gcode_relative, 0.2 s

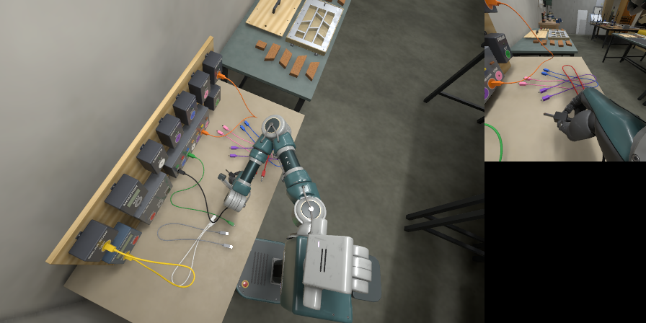R 332 -361 120, 43 -33 -84, -62 -78 -1, 1, tips 17 39 124, 15 63 127, 6 45 63, -10 43 56, -22 41 51. Base. Camera 318 34 1211, -2 -40 -91, -98 -16 9

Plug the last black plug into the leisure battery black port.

G91 G1 X15.5 Y1.5 Z-4.1 A-1.8 B-2.3 C0.5 S0.0
M100 (index) 0.4 -0.7 -1.1
